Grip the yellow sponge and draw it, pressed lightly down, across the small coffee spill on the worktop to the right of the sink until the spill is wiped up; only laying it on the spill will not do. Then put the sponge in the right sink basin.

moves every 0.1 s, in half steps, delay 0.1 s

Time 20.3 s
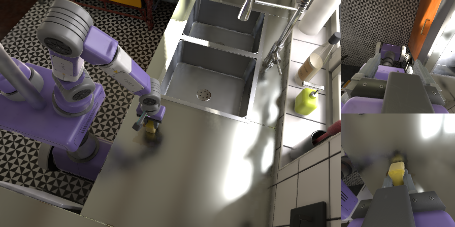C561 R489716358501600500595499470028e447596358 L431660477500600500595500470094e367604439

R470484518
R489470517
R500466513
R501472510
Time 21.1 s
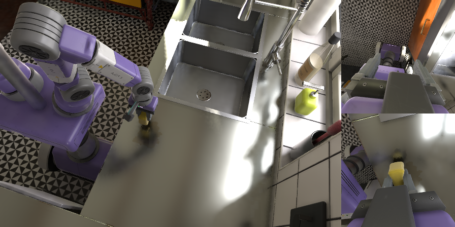C561 R484709363500600500595500470028e434595353 L431660477500600500595500470094e367604439

R511498508
R523498520
R543496537
R561494551
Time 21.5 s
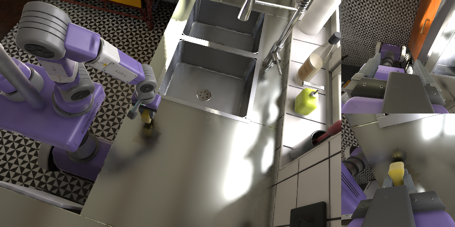C561 R488708366500600500595500470028e437595354 L431660477500600500595500470094e367604439

R573492563
R580492566
R584490571
R582490572
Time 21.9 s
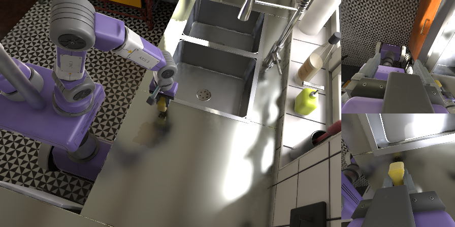C561 R504707379500600500595500470028e450596362 L431660477500600500595500470094e367604439

R578494574
R575496580
R568498585
R558502591
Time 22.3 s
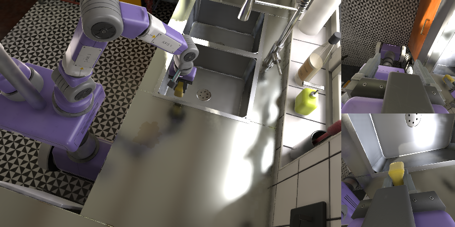C561 R521705396500600500595500470028e463601375 L431660477500600500595500470094e367604439

R550510593
R543522592
R535544578
R526568557
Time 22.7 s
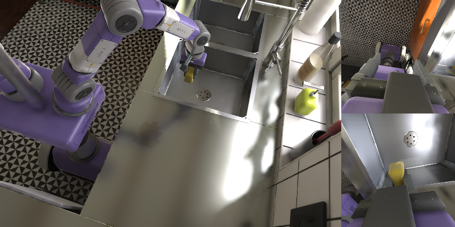C561 R531709416500600500595500470028e473608389 L431660477500600500595500470094e367604439

R515590531
R507602513
R502608501
R499608497
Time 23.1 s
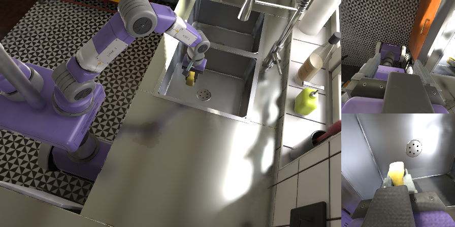C561 R534729422500600500595500470028e482619399 L431660477500600500595500470094e367604439

R499598497
R500584500
R500564500
R500548500
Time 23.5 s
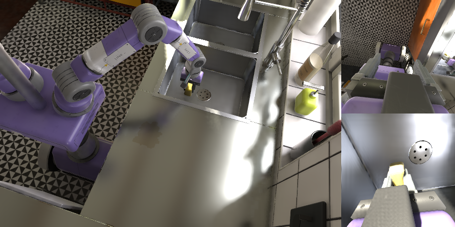C561 R534749422500600500595500470028e489631403 L431660477500600500595500470094e367604439

R500534500
R498526499
R500514500
hold
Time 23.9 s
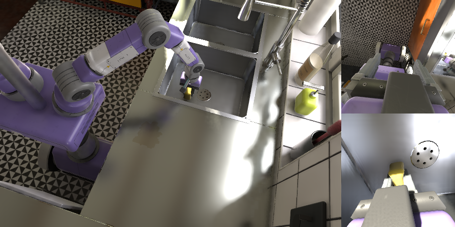C561 R534756422500600500595500470028e492637405 L431660477500600500595500470094e367604439

hold
R500502500500500500528
hold
hold
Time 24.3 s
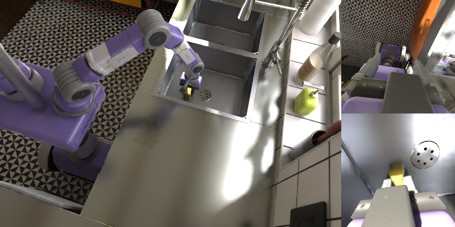C561 R534756422500600500595500470028e492638405 L431660477500600500595500470094e367604439

R500500500
hold
hold
hold
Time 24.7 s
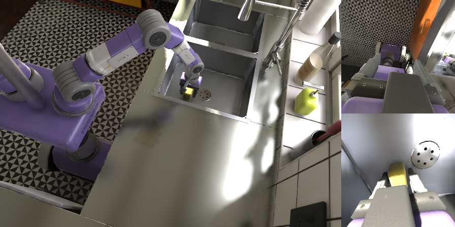C561 R534756422500600500595500470056e492638405 L431660477500600500595500470094e367604439

hold
R500498500500500500538
R500488500
R500472500
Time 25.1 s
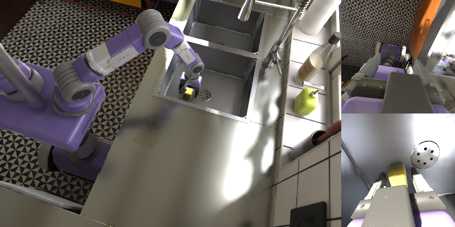C561 R534756422500600500595500470078e492638405 L431660477500600500595500470094e367604439

R500444500
R500420500
R500402500
R500394500
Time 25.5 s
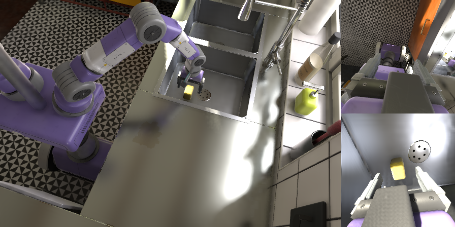C561 R534742422500600500595500470094e489630403 L431660477500600500595500470094e367604439

R500392500
R500394500
R500400500
R500412500
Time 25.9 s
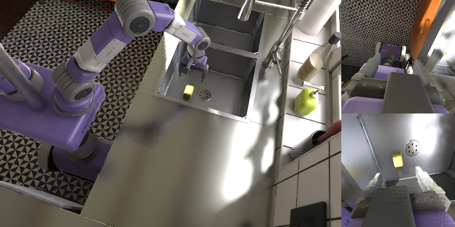C561 R534719422500600500595500470094e480617397 L431660477500600500595500470094e367604439

R500438500
R500462500
R500484500
hold
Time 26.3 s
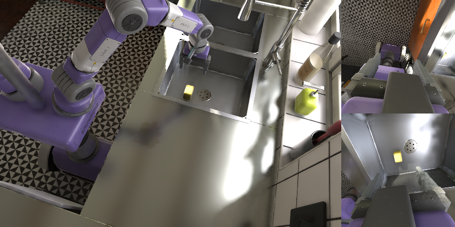C561 R534707422500600500595500470094e476611393 L431660477500600500595500470094e367604439

R500500500
hold
hold
hold
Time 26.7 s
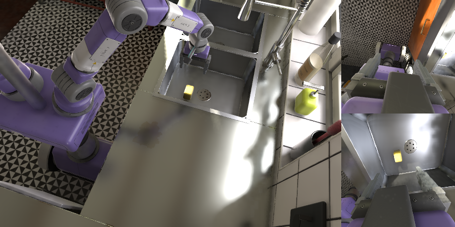C561 R534707422500600500595500470094e475611393 L431660477500600500595500470094e367604439

hold
hold
hold
hold
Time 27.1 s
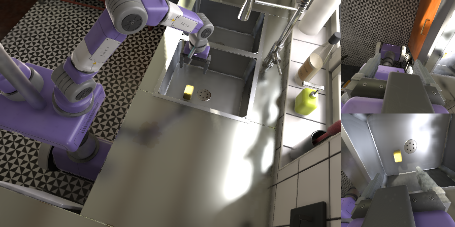C561 R534707422500600500595500470094e475611393 L431660477500600500595500470094e367604439

hold
hold
hold
hold
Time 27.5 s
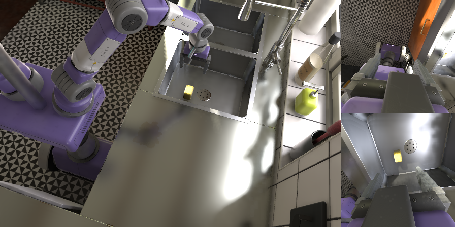C561 R534707422500600500595500470094e475611393 L431660477500600500595500470094e367604439

hold
hold
hold
hold
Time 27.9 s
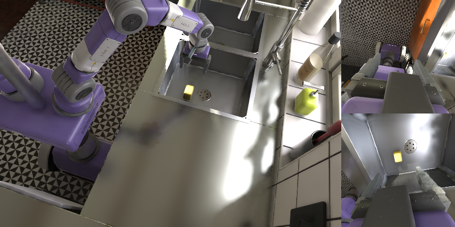C561 R534707422500600500595500470094e475611393 L431660477500600500595500470094e367604439

done
